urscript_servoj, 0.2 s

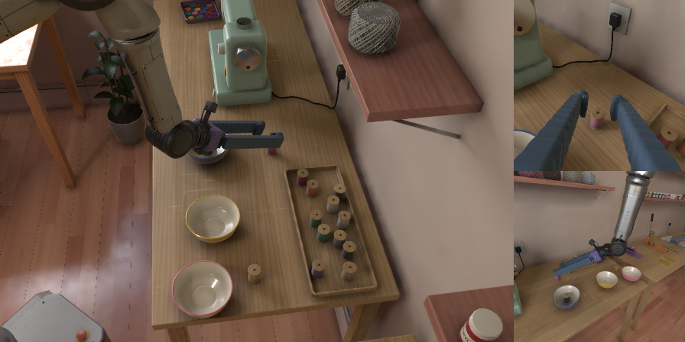R joints 33 63 110 153 49 3, 882 -386 101, 81 -12 -58, -14 -99 0, 46. Torso joints 290. Camera 8 -950 1129, 54 37 -75, 57 -82 1
servoj([0.5767, 1.1075, 1.9268, 2.6717, 0.8589, 0.0564])
rq_move(194)
set_torso([0.290])

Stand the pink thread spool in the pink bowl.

servoj([0.5703, 1.1412, 1.8857, 2.6772, 0.8525, 0.0591])
